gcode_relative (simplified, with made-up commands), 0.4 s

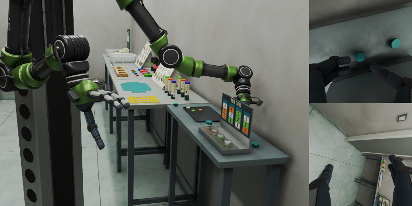R 429 -274 230, 83 -13 -54, 53 -8 84, 126, tips 0 -75 146, 12 74 147, -12 74 147. L 583 439 47, 5 -12 -99, 41 -90 13, 40, tips 0 29 129, 12 -28 131, -12 -28 131. Base. Camera 894 -847 484, -49 83 -26, 86 51 3

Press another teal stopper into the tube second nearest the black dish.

T2 G91 G1 X0.7 Y-0.5 Z-1.7 A0.2 B-0.1 C-0.5 S39.5
